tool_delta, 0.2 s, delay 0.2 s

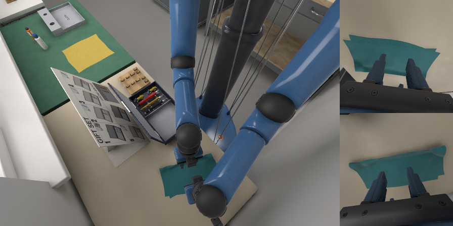R 54 682 116, 5 98 -18, 97 0 26, 44. L 78 680 28, -5 98 18, -97 0 -26, 44. Base. Camera 754, -3 89 45, 100 3 0

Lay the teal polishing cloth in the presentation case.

R501502509500500499500 L502498509500500500500 B500500500
